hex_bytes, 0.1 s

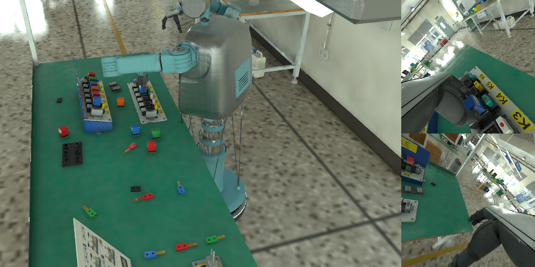R -141 917 2290, 0 100 0, -89 0 46, 96, tips 15 -11 123, 21 104 124, 4 105 125. L -285 1128 1971, 0 100 -1, 33 -1 -94, 28, tips 15 -23 124, 21 -66 125, 4 -66 125. Base. Camera 1993, 2 59 81, 100 -3 0

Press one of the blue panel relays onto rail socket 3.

800800800800800800000800800800800800800800800800800800800800800800AE67FF80F8008007E78008007F2800800800800
